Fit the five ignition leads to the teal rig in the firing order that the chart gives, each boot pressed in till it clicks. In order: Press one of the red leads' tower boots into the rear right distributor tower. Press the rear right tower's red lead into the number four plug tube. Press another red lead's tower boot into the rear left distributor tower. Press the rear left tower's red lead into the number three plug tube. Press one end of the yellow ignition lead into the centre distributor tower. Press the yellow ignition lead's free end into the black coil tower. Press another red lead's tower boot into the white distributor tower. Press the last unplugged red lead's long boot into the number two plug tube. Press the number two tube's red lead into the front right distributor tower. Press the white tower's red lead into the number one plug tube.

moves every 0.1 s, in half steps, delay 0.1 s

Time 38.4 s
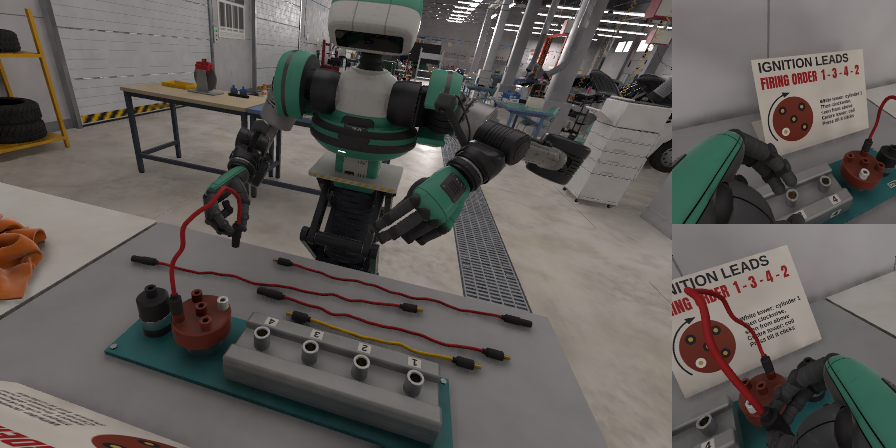C529 R462582389543567440418500442011t515535623i525561625m507560625r490543556l478542551e444595503 L528558363441577523537501593024t515473624i524434625m507433626r490460566l478461559e632538427

R560510429500514500500i497485494m499483491e553502425 L607486524497502486500
R553514425500514500500t503533484i497483493m501484492e523488422 L607486524497502486500
R542518421498514500500t503534482i497482492m500483491e496474420 L609486524495502489500
R529522420498514500500i497483493m499482490e491468424 L607486524495502489500
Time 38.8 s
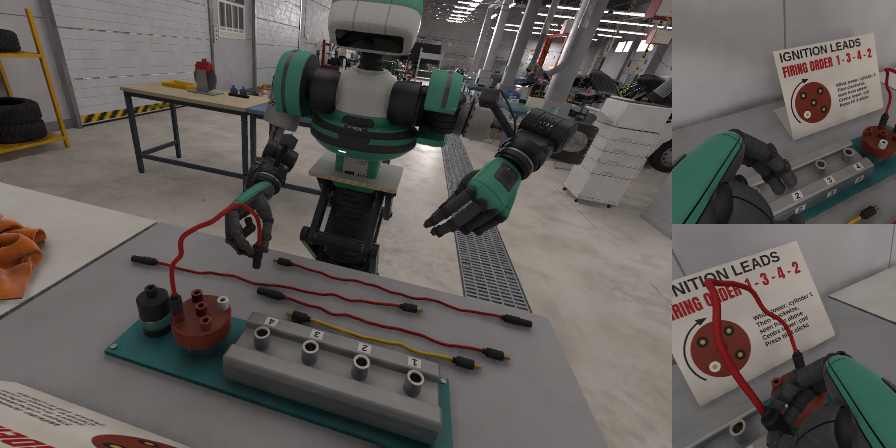C529 R474584374537567436413500451011t515535623i525562625m506560625r490543556l478542551e453595487 L551556368448583521537500593024t515473624i524434625m507433626r490460566l478461559e643530441

R519522429500512500500t504533483i497483493m500483491e489466433 L597486523498500490500
R514522441500510500500e487466441 L584488520498500490500
R506518457500508500500i496485494m498481490e487472458 L562492515
R499512473500506498500e492482475 L539494509499502496500
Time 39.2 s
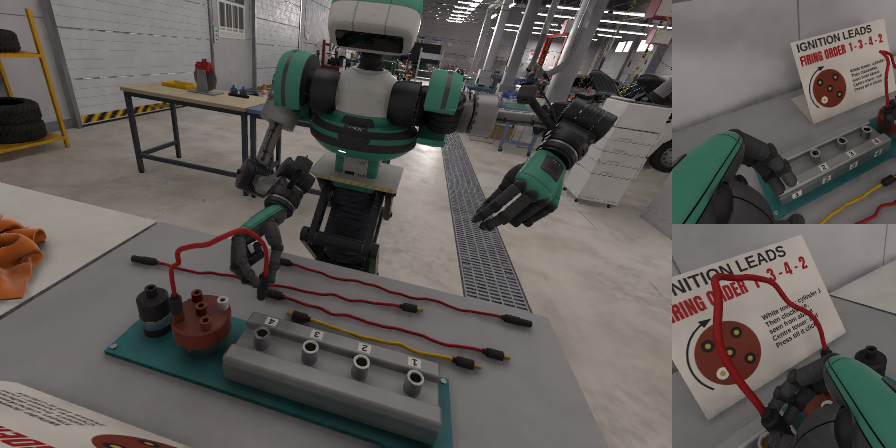C529 R479589359530567432409500459011t513535623i526561625m505561625r490543556l478542551e451588472 L571554372454587518537500593024t515473624i524434625m507433626r490460566l478461559e649522456

R499506488i496484494m502484492 L517498504
Rt506534482i495483493m505486493
Rt505534482i495482493
Rt505533483i495482492m502483491 L500498500
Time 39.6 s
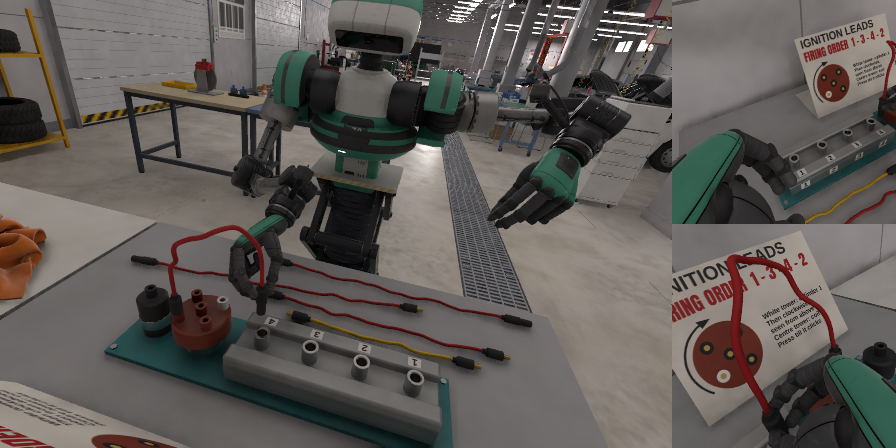C529 R479591355529567431408500461010t513536623i526562625m503560625r490543556l478542551e450586469 L577553373456588518538500593024t515473624i524434625m507433626r490460566l478461559e650520460

Rt506532484i496481492
Rt506531485
hold
Rt506530486i495483493
